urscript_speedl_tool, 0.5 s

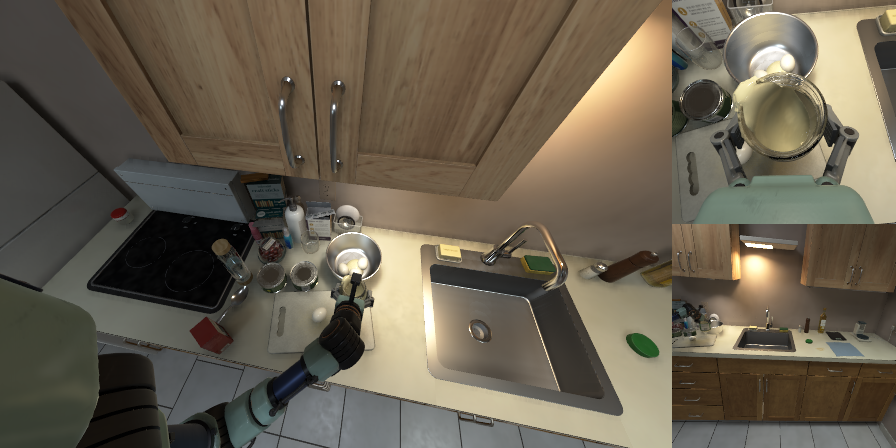R 53 661 256, 18 67 72, 97 -1 -24, 83. Base. Camera 825, 0 79 61, 100 0 0

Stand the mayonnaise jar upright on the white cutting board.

speedl(in_tool([-0.142, -0.008, 0.038, 0.02, 0.01, 0.00]), a=5)
rq_move(101)
set_base([0.000, 0.000, 0.000])
